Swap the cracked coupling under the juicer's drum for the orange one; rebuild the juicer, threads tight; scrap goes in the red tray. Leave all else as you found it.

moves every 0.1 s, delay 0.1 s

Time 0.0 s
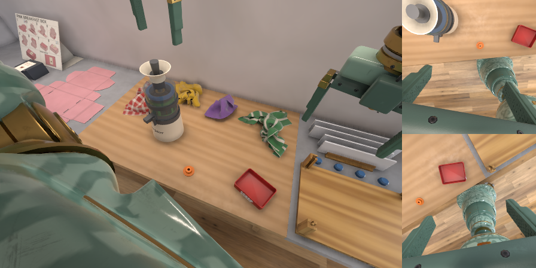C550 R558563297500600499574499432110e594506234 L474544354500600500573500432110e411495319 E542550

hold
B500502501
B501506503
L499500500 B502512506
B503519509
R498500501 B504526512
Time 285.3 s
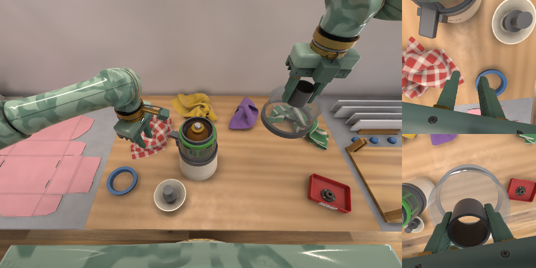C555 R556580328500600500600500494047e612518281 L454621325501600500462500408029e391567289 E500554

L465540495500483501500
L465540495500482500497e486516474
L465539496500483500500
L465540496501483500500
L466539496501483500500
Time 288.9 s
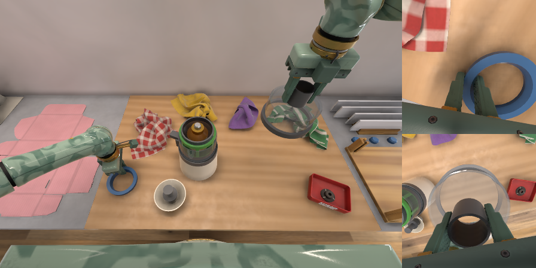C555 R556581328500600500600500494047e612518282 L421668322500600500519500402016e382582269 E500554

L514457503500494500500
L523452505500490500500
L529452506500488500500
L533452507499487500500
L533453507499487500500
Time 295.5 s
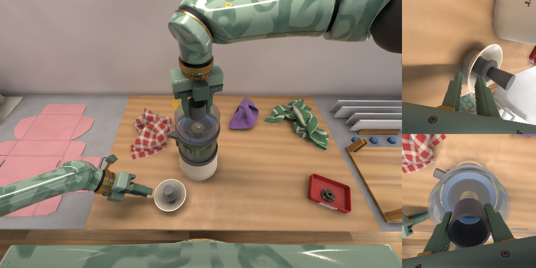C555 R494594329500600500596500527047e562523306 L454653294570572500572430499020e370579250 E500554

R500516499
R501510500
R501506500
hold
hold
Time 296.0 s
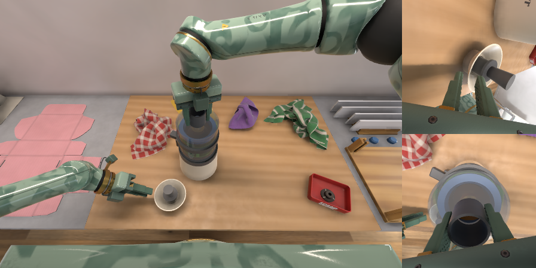C555 R494601329500600500595500530047e562528308 L454653295570571500571430499020e371579250 E500554

hold
R501503500500523500500
R501503500500546500500
R501503500500557500500
R501503499500553500500
R501503499500536500500
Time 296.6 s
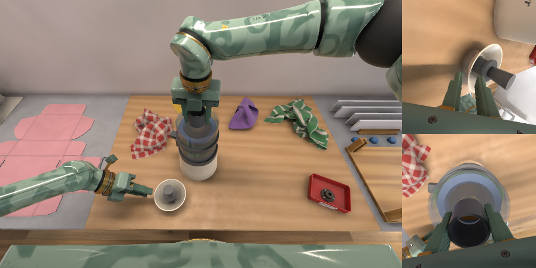C555 R494601329501600500599500490047e562529308 L454653294570571500571430499020e371579250 E500554

Re501508501
hold
hold
R501503499500523500500
R501503499500546500500
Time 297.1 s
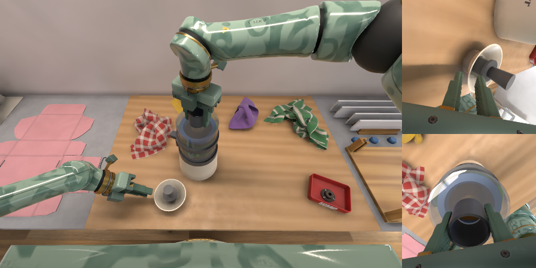C555 R494601329501600500587500451047e562532308 L454653294570571500571430499020e371579250 E500554

R501503499500557500500
R501503499500557500500
R501503499500558500500
R500503499500555500500
R500503499500534500500
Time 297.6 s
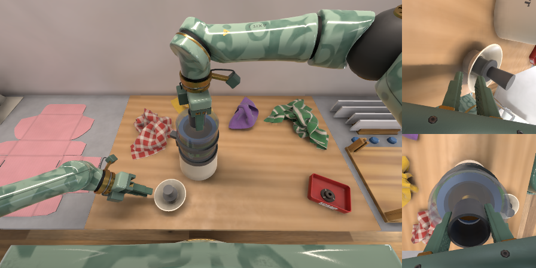C555 R494601329501600500522500402047e563535308 L454653294570571500571430499020e371579250 E500554

R501503499500514500500
hold
hold
R501503499500523500500
R501503499500546500500e502515500
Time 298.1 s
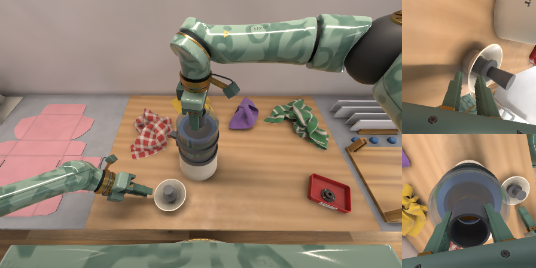C555 R494601329501600500481500402047e563537308 L454653294570571500571430499020e371579250 E500554

R501503499500557500500
R501503499500557501500
R501503499500558501500
R501503499500554501500
R501503499500535501500
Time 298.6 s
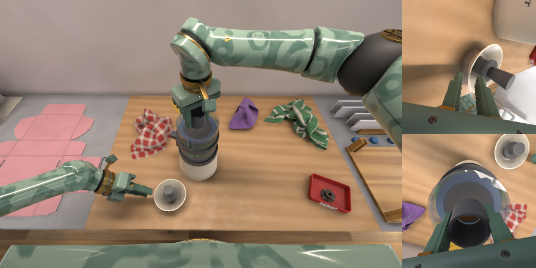C555 R494601329500600500410500456047e564543308 L454653294570571500571430499020e371579250 E500554

R501503499500514501500
hold
R501503499500501501500
hold
R501503499500504501500
R501503499500522501500
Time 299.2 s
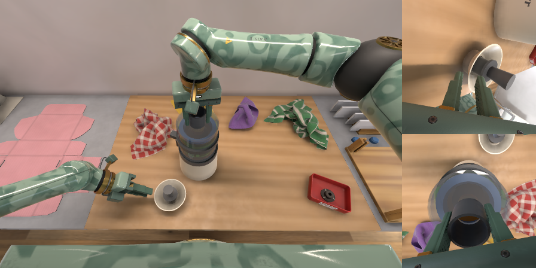C555 R494602329500600500401500486047e564545308 L454653294570571500571430499020e371579250 E500554

R501503499500543501500
R501504499500553500500
R501504499500555500500
R501504499500556500500e500520497
R501504499500552500500
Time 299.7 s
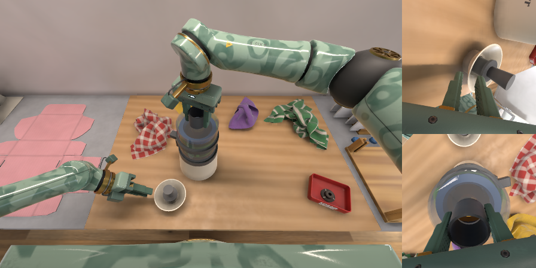C555 R494602329500600500415500553047e564549308 L454653294570571500571430499020e371579250 E500554

R501504499500534500500
hold
hold
hold
R501504499500511500500
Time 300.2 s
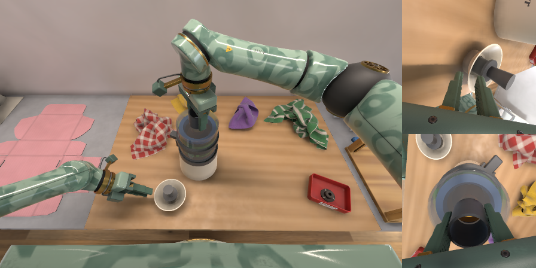C555 R494602329500600500450500587047e563554307 L454653294570571500571430499020e371579250 E500554

R501504499500521500500
R501504499500523500500e502503499
R501504499500519500500e501500500
R501504499500513500500
hold
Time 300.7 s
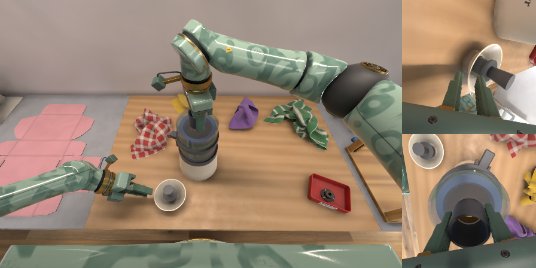C555 R494602329500600500474500596048e563554307 L454653294570571500571430499020e371579250 E500554

hold
R501503499500509500500
R501503499500515500500
R501503499500513500500e502503499
hold
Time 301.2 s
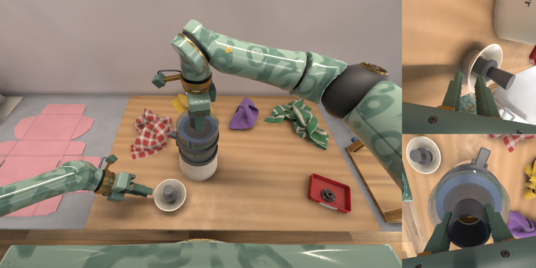C555 R494602329500600500486500599047e563555307 L454653294570571500571430499020e371579250 E500554

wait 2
R501501499500503500500
R501499499500501500500
R501496499500500500500
R501494499500499501500
R501493499500494501500
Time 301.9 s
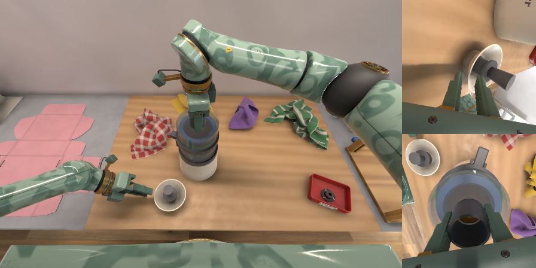C555 R494602329500600500487500599047e563554307 L454653294570571500571430499020e371579250 E500554

R501493499500488501500
R501493499500481501500
R501493499500477501500
R501493499500477501500
R501493499500480501500
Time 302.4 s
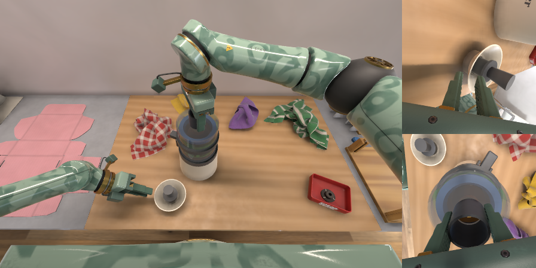C555 R494602328500600500461500592047e564552307 L454653294570571500571430499020e371578250 E500554

R501493499500487501500
hold
hold
R500496499
R500499499500500501523
R500500499
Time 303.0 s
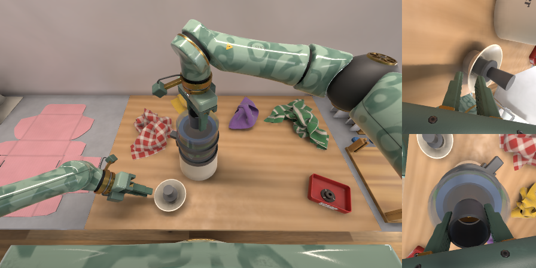C555 R494602328500600500448500585047e564551307 L454653294570571500571430499020e371579250 E500554

hold
R501500500500500500500
R501500500500496500500
R500499500500479500500
R500499499500459500500
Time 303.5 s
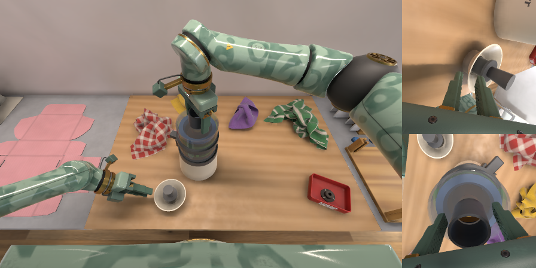C555 R494602329500600500446500584070e564551307 L454653294570571500571430499020e371579250 E500554

R500499500500449500500
R500500500500447500500
R500499500500447501500
R500499499500446501500
R500499499501446500500
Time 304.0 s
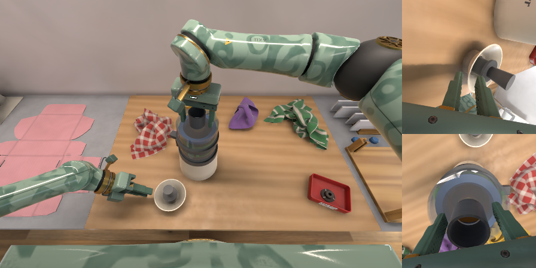C555 R494602329500600499403500525070e564544308 L454653294570571500571430499020e371579250 E500554

R500500500501446500500
R500500500500447500500
R500499500500447500500e499493500
R500499500500447500500
R501500499500446500500
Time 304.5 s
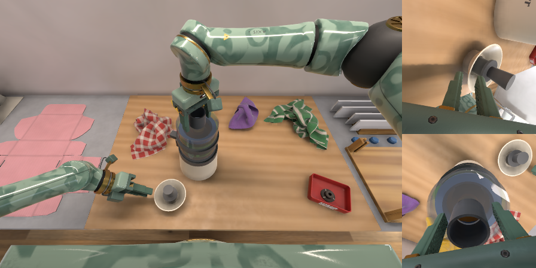C555 R494602329500600499431500428070e563538308 L454653294570571500571430499020e371579250 E500554

R501500499500446500500
R500499500500446500500
R500499500500447500500
R500499500500447500500
R500500499500446500500
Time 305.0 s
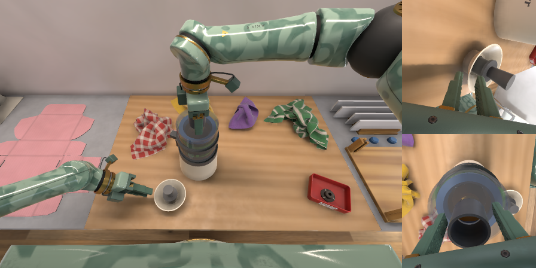C555 R494602329501600500520500402070e562533308 L454653294570571500571430499020e371579250 E500554

R500499499500446500500
R500499500500447500500
R500499500500447500500
R500500500500446500500
R500500500500450500500e500499500
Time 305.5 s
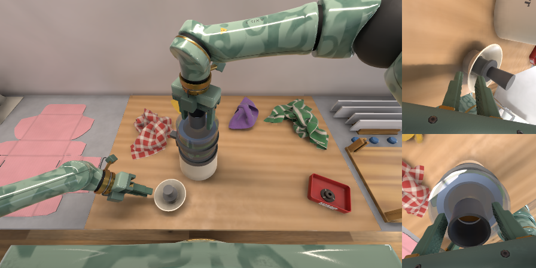C555 R494602329501600500592499461070e561529308 L454653294570571500571430499020e371579250 E500554

R500499500500468500500
R501499500500488500500
hold
R500500499
R500500499500500500500
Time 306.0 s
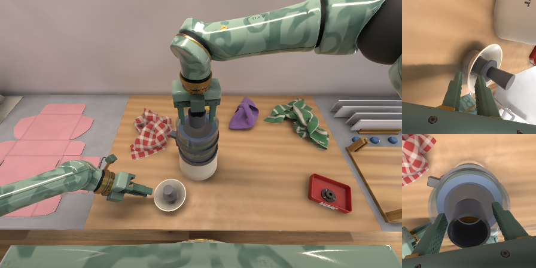C555 R494601329500600500600500508070e561528307 L454652294570571500571430499020e370578250 E500554

hold
R500500500500500500460
R500500500500500500460
R500500500500500500460
R500499499500500500490
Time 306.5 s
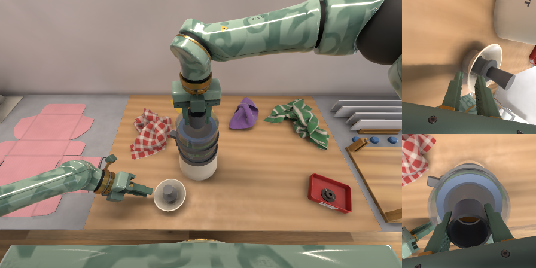C555 R494602329500600500600499508047e561528307 L454653294570572500572430499020e370578250 E500554

R500499499500504500490
R500497499500510500490
R500496499500515500500
R500495499500517500500
R500494499500519500500
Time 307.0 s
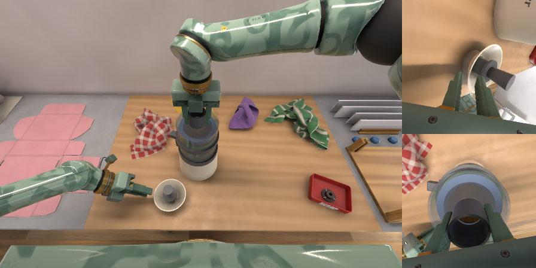C555 R494602328501600500600499493047e562528307 L454653294570571500571430499020e370578249 E500554

R500494499500520500500
R500494499500521500500
R500494499500520500500
R500494499500520500500
R500494499500523500500
